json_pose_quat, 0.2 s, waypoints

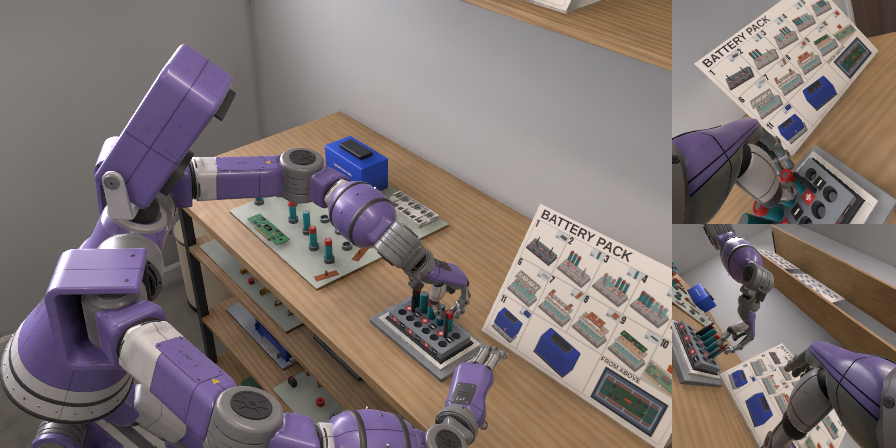R 657 -246 151, 56 48 -68, 21 71 68, 96, tips 15 -12 123, 21 106 124, 4 106 125, -13 107 122. L 653 23 87, 3 0 -100, -97 -24 -3, 16, tips 15 -30 124, 24 -61 126, 7 -61 126, -11 -43 56. Base. Camera 367 -1087 1105, 4 82 -57, 100 -8 -3
{"right": {"position": [0.657, -0.246, 0.151], "rotation": [0.240, 0.205, 0.892, 0.324], "gripper": 0.096, "thumb": [0.015, -0.012, 0.123], "index": [0.021, 0.106, 0.124], "middle": [0.004, 0.106, 0.125], "ring": [-0.013, 0.107, 0.122]}, "left": {"position": [0.653, 0.023, 0.087], "rotation": [0.009, -0.789, 0.615, -0.011], "gripper": 0.016, "thumb": [0.015, -0.030, 0.124], "index": [0.024, -0.061, 0.126], "middle": [0.007, -0.061, 0.126], "ring": [-0.011, -0.043, 0.056]}, "base": [0.000, 0.000, 0.000]}

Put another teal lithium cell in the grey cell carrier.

{"right": {"position": [0.656, -0.245, 0.152]}, "left": {"position": [0.643, 0.039, 0.113], "rotation": [0.008, -0.789, 0.615, -0.009], "gripper": 0.030, "thumb": [0.015, -0.024, 0.124], "index": [0.024, -0.069, 0.126], "middle": [0.007, -0.070, 0.126], "ring": [-0.010, -0.040, 0.064]}}
